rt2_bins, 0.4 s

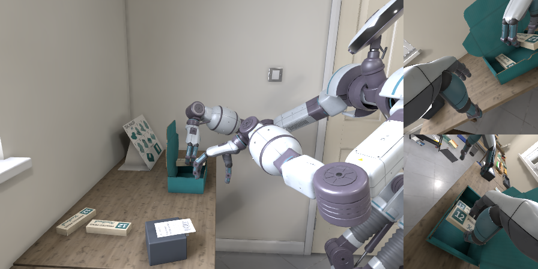R 799 -290 885, 13 -10 -99, 9 99 -8, 42, tips 22 26 153, 30 89 155, 6 88 154. L 712 -18 906, 17 -2 -99, -98 10 -17, 101, tips 21 3 154, 30 -118 155, 6 -118 155. Base. Camera 794 1027 1333, -3 -97 -24, -100 3 1

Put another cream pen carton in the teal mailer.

0 137 128 123 128 137 128 198 128 128 128 128 128 128 128 128 128 128 128 128 128 128 128 39 128 128 128 128 128 128 128 128 128 128 128 128
